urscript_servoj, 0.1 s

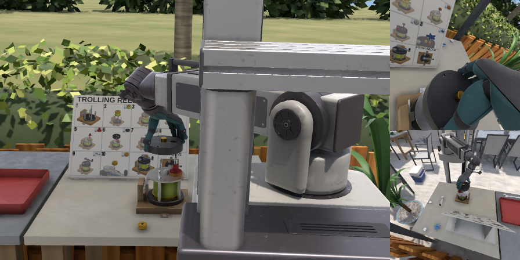R joints -46 88 39 -37 -83 89, 508 326 198, 3 3 -100, 78 -62 0, 93, tips 16 -16 119, 21 109 116, 4 109 121, -13 107 118, -28 101 99. Torso joints 697. Base. Camera -747 208 621, 96 2 -29, 3 -100 3
servoj([-0.8091, 1.5328, 0.039, -0.6420, -1.4515, 1.5487])
rq_move(0)
set_thumb([0.016, -0.016, 0.119])
set_index([0.021, 0.109, 0.116])
set_middle([0.004, 0.109, 0.121])
set_ring([-0.013, 0.107, 0.118])
set_little([-0.028, 0.101, 0.099])
set_torso([0.697])
set_base([0.000, 0.000, 0.0000])

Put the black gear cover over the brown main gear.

servoj([-0.8068, 1.4917, 0.040, -0.6503, -1.4425, 1.5904])
set_thumb([0.013, -0.009, 0.120])
set_index([0.021, 0.100, 0.119])
set_middle([0.005, 0.104, 0.122])
set_ring([-0.012, 0.102, 0.120])
set_base([0.000, 0.000, -0.0001])
